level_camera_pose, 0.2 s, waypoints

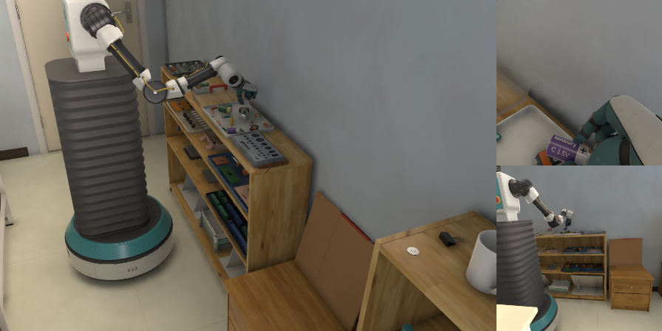R 7 785 1940, -2 96 28, 75 -17 63, 10, tips 15 28 124, 15 64 125, 7 44 67, -10 40 59, -21 39 54. Base. Camera 1723, 1 50 86, 100 -3 0
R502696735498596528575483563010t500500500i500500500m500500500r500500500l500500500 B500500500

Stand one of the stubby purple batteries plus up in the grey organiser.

R506694718510599509579487559000t501513497i502488496m500500497r500501498l500501498
